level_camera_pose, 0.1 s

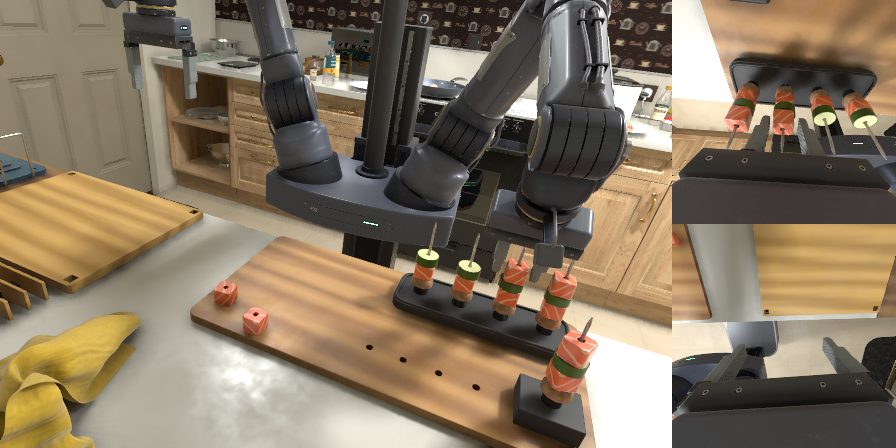R -311 159 800, 0 100 0, -94 0 34, 110. L 285 299 484, 16 91 38, -92 0 40, 39. Base. Camera 421, 4 46 88, 100 -9 0
R422540450500600500406500534110 L571575371516591538408500540039 B500500500

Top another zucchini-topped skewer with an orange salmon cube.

L571574370516591537408500540039
